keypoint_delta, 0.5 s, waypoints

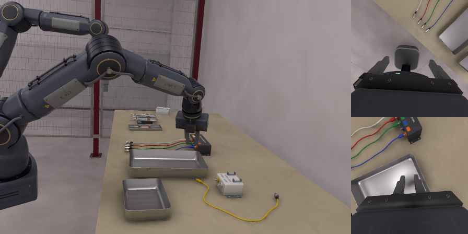R 88 323 1020, 11 90 42, 98 -2 -21, 24. L -304 164 1155, 0 100 0, 69 0 -72, 110. Camera 434, 2 23 97, 100 -8 0

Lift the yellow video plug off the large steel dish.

R546499414448505465443503518 L500500500500500500500500500
